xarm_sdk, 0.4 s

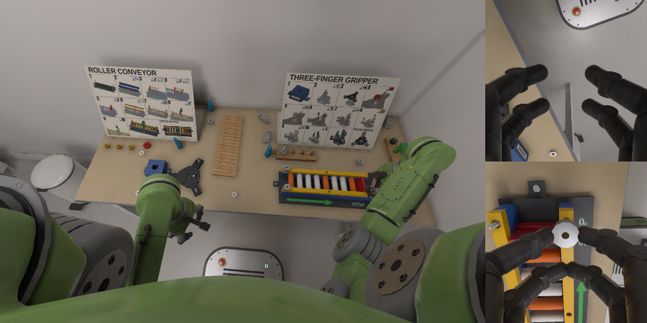R 391 -438 99, 0 0 -100, -100 0 0, 17, tips 19 -17 146, 18 17 146, -18 6 143, -18 -5 142. L 216 179 151, 0 0 -100, -94 35 0, 33, tips 19 24 146, 18 -25 146, -18 -24 146, -18 24 147. Base. Camera 96 4 803, 47 4 -88, 8 -100 0
right.set_servo_cartesian([391.3, -438.0, 98.8, 180.0, 0.0, -89.9])
right.set_gripper_position(117)
right.move_thumb(18.6, -16.6, 146.0)
right.move_index(18.4, 16.7, 146.2)
right.move_middle(-18.4, 5.8, 142.5)
right.move_ring(-18.4, -5.3, 142.2)
left.set_servo_cartesian([215.7, 178.6, 150.8, -179.9, 0.0, -110.5])
left.set_gripper_position(224)
left.move_thumb(18.8, 24.4, 146.5)
left.move_index(18.4, -24.8, 146.5)
left.move_middle(-18.4, -24.2, 146.1)
left.move_ring(-18.4, 24.3, 146.5)
base.move(0.0, 0.0, 0.0)

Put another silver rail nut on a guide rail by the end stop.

right.set_servo_cartesian([390.1, -437.8, 94.9, 180.1, -1.7, -89.4])
right.set_gripper_position(16)
right.move_thumb(18.6, -1.7, 139.6)
right.move_index(18.4, -5.9, 136.8)
right.move_middle(-18.4, -5.6, 137.2)
right.move_ring(-18.4, 4.8, 137.0)
left.set_servo_cartesian([215.5, 178.6, 150.7, -179.8, 0.0, -110.5])
left.set_gripper_position(227)
left.move_index(18.4, -25.0, 146.4)
left.move_middle(-18.4, -24.5, 146.2)
left.move_ring(-18.4, 24.0, 146.6)
